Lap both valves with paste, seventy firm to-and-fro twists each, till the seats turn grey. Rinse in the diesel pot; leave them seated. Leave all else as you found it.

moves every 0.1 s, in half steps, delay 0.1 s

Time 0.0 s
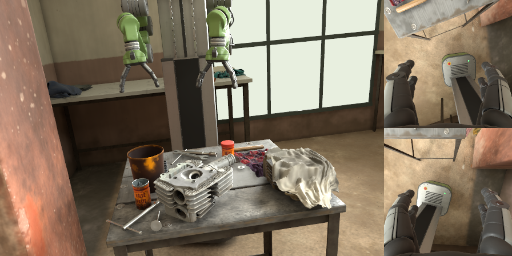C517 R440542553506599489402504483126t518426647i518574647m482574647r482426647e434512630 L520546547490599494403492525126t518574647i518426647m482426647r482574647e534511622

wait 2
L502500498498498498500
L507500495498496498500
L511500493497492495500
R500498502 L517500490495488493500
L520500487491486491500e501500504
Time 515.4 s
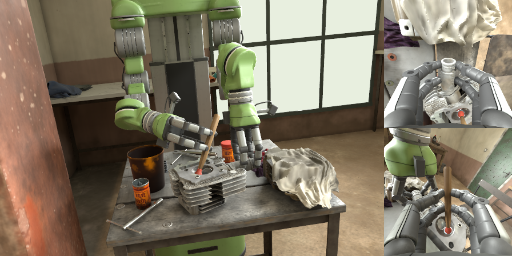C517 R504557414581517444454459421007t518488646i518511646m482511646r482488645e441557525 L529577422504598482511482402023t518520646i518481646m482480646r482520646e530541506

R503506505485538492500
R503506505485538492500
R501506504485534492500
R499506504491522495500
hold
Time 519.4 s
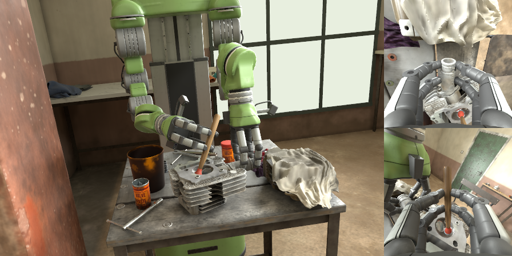C517 R504557414569508428438456435007t518488646i518511646m482511646r482488645e442560534 L529577422504598482511482402023t518520646i518481646m482480646r482520646e530542506

R494502497515464510500 Li499516494m499516494r499483494
R494502497515462510500 Li499516494m499516494r499483494
R496502497515462510500 Li499516494m499516494r499483494
R496502497517464510500e496480457 Li499516494m499516494r499484494e500490502
R497502495517464510500 Li499516494m499516494r499484494
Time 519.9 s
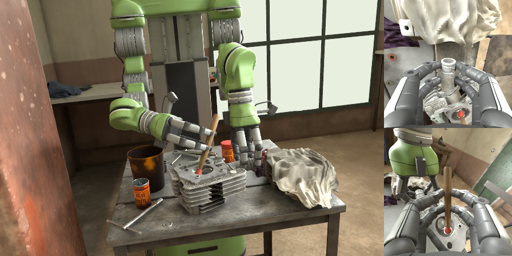C517 R504557414588522457467462414007t518488646i518512646m482511645r482488645e441553517 L529577422504598482511482402023t518520646i518481646m482480646r482520646e530542506

R497502495515462510500 Li499516494m499516494r499484494
R497502495515462510500 Li499516494m499516494r499483494
R497502495515462510500 Li499516494m499516494r499483494
R499502496513468508500 Li499516494m499516494r499483494
R498504500504494503500 Li499516494m499516494r499483494
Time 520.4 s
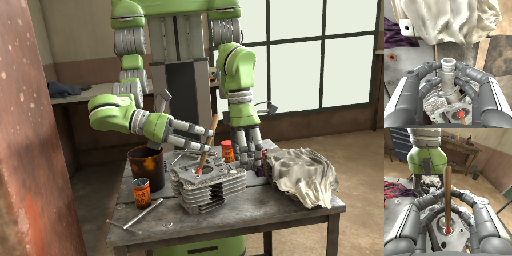C517 R504557413594533492501473404007t518488646i518512646m482511645r482488645e440539496 L529577422504598482511482402023t518520646i518481646m482480646r482520646e530541506

R499504506492520499500 Li499516494m499516494r499483494
R499506510487534494500 Li499516494m499516494r499483494
R499506508485536492500 Li499516494m499516495r499483494
R501506508485536492500 Li499516494m499515495r499483494
R501506506485536492500 Li499516494m499515494r499483494
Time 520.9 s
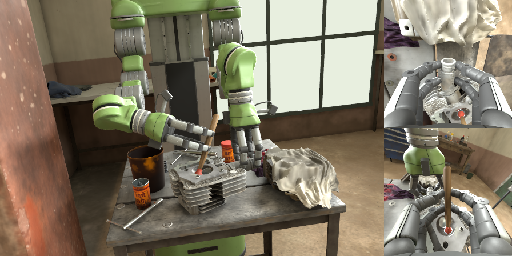C517 R504557414593529477486469406007t518488646i518511646m482511646r482488645e440547505 L529577422504598482511482402023t518520646i518481646m482480646r482520646e530541506

R501506506485538492500 Li499516494m499516494r499484494
R501506506485538492500 Li499516494m499516494r499484494
R501506506485536492500 Li499516494m499515494r499484494
R501506506485536492500 Li499516494m499515494r499484494
R501506504485538492500 Li499516494m499516494r499483494
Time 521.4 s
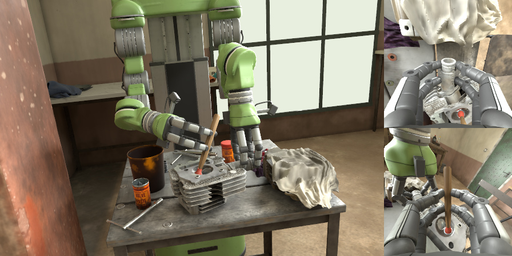C517 R504557414581517444454459421007t518488646i518511646m482511646r482488645e441558524 L529577422504598483511482402023t518520646i518481646m482480646r482520646e530540506

R503506505485538492500 Li499516494m499516495r499483494
R503508505485538492500 Li499516494m499516495r499483494
R501506504485534492500 Li498516494m499516495r499483494
R499506504491522495500 Li498516494m498516494r499483494
Li498516494m498516494r498484494
